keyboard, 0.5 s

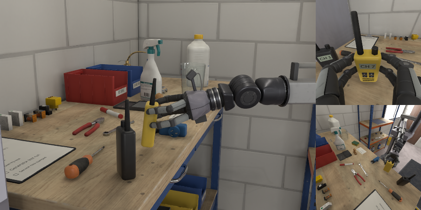R -10 249 888, -97 26 0, 0 0 100, 51, tips 19 -34 146, 18 33 146, -18 32 146, -18 -34 146. Camera 1256, 0 24 97, 100 -1 0

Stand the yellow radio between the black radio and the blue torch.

> a3 f19 s4 l5 x15
